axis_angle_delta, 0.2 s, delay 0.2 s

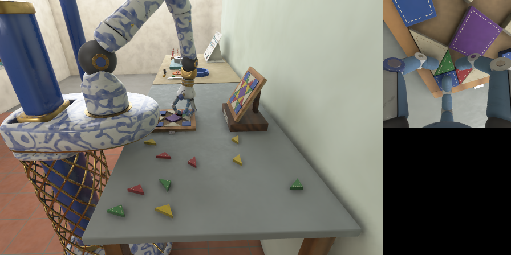R 320 254 23, -13 -4 -99, -68 73 6, 30, tips 0 -23 132, 20 11 132, -20 11 133. Base. Camera 346 -689 470, 1 87 -49, 100 -2 -1

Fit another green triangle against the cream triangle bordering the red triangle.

position: 0.3 -0.8 1.5; rotation: -0.02 0.01 -1.00 1.5; gripper: 3.1; thumb: 0.0 0.0 0.0; index: 0.0 0.0 0.0; middle: 0.0 0.0 0.0
base: 0.0 0.0 0.0
